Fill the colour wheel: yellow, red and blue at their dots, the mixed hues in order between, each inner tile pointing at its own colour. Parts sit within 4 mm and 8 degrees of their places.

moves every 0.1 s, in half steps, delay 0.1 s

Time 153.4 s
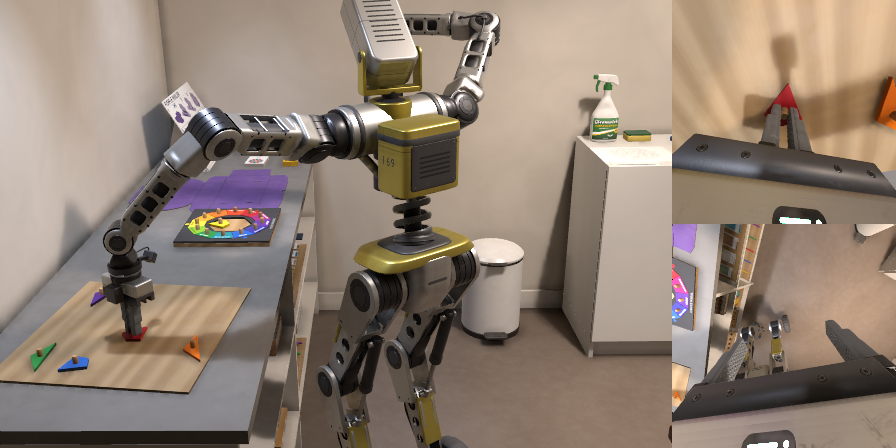C520 R528606817500600500583500556110e597555795 L382688617500600500580500441011e433582624

L500498500
L500480500
L500462500
L502454504
L505458516
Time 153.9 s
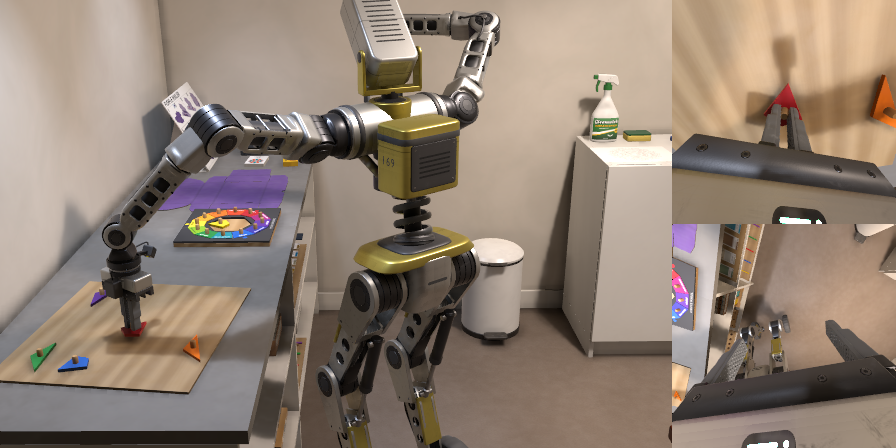C520 R528606817500600500583500556110e597555795 L382684617500600500580500440011e435580623

L507468537e516474499
L511480559
L517490582
L521496600
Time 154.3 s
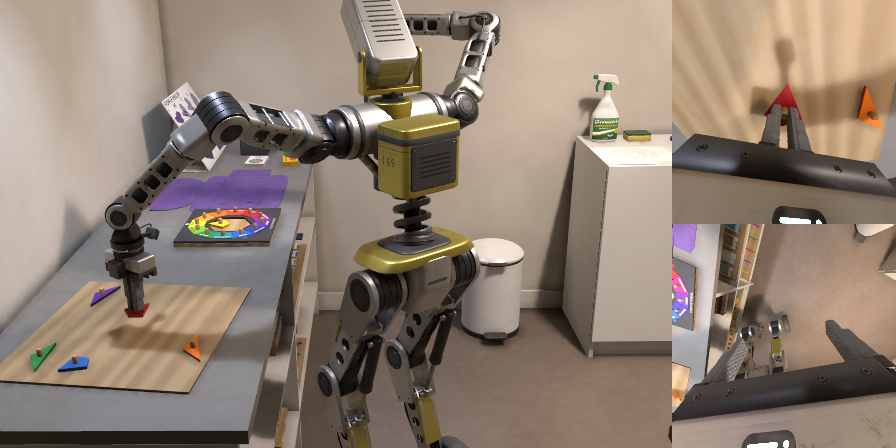C520 R528606817500600500583500556110e597555795 L384676625500600500580500441011e438574624

L522500612
L524500617500500500500
L524500617
L524500617
